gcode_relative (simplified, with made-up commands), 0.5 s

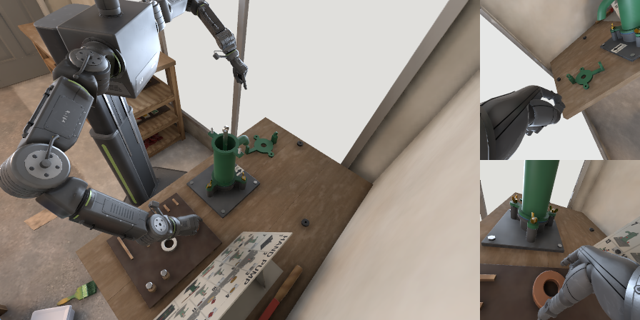R 363 -402 53, -14 31 -94, 91 41 0, 55, tips 12 -7 104, 13 83 106, 6 37 62, -9 34 55, -18 33 50. L 429 285 203, 0 0 -100, -91 42 0, 0, tips 28 -65 80, 24 -89 104, 5 -34 54, -8 -31 49, -19 -32 46. Base. Camera 536 -730 839, -3 64 -77, 99 14 7

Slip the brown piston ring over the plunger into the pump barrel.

T1 G91 G1 X1.8 Y-1.0 Z-24.5 A-0.1 B-0.5 C-0.1 S54.6
